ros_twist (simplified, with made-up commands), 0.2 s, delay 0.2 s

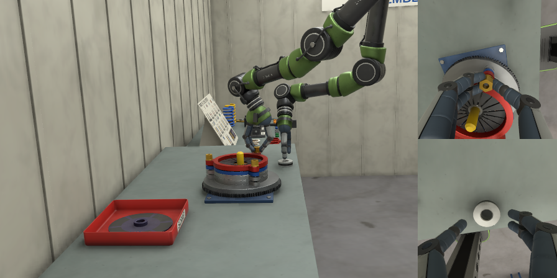R 425 -300 54, 0 0 -100, -7 -100 0, 72, tips 0 -45 145, 12 44 146, -12 44 146. L 525 -92 124, 8 -3 -100, -96 28 -9, 10, tips 0 14 144, 12 -12 146, -12 -13 145. Base. Camera 437 1609 519, 15 -97 -20, -99 -14 -6

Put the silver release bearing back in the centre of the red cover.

right_twist: {linear: {x: 0.000, y: 0.000, z: 0.000}, angular: {x: 0.00, y: 0.00, z: 0.00}}
right_gripper: {position: 0.072}
right_thumb: {thumb_x: 0.000, thumb_y: 0.000, thumb_z: 0.000}
right_index: {index_x: 0.000, index_y: 0.000, index_z: 0.000}
right_middle: {middle_x: 0.000, middle_y: 0.000, middle_z: 0.000}
left_twist: {linear: {x: 0.006, y: 0.000, z: 0.000}, angular: {x: -0.03, y: 0.01, z: -2.15}}
left_gripper: {position: 0.000}
left_thumb: {thumb_x: 0.000, thumb_y: 0.000, thumb_z: 0.000}
left_index: {index_x: 0.000, index_y: 0.000, index_z: 0.000}
left_middle: {middle_x: 0.000, middle_y: 0.000, middle_z: 0.000}
cmd_vel: {linear: {x: 0.000, y: 0.000}, angular: {z: 0.00}}
